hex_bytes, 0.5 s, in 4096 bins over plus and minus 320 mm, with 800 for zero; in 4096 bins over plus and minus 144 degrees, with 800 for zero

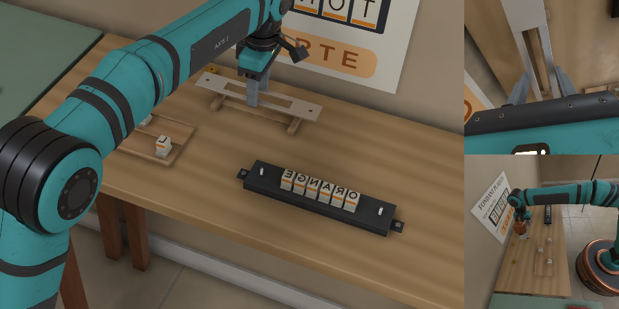R 70 838 1006, 0 100 0, -40 0 -92, 47. Camera 897, 2 71 70, 100 -2 0

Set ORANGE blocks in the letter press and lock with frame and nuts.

9CC9A97BE800800800A4F
